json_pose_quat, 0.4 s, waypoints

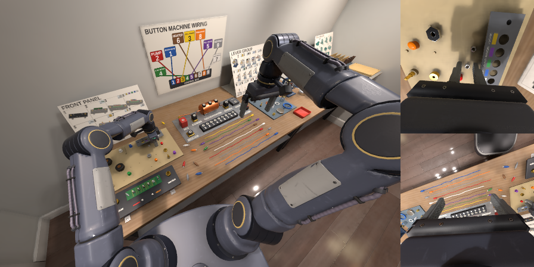R 381 -367 355, 0 0 -100, 0 100 0, 110. L 620 88 25, 0 0 -100, 97 24 0, 26. Base. Camera 47 -25 704, 62 -20 -76, -31 -95 0
{"right": {"position": [0.381, -0.367, 0.355], "rotation": [0.001, 0.000, -1.000, -0.001], "gripper": 0.110}, "left": {"position": [0.620, 0.088, 0.025], "rotation": [0.002, -0.617, -0.787, -0.001], "gripper": 0.026}, "base": [0.000, 0.000, 0.000]}

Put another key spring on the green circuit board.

{"right": {"position": [0.380, -0.367, 0.355], "rotation": [0.001, 0.000, -1.000, 0.000]}, "left": {"position": [0.620, 0.088, 0.023], "rotation": [-0.003, -0.617, -0.787, 0.001], "gripper": 0.000}, "base": [0.000, 0.000, -0.001]}
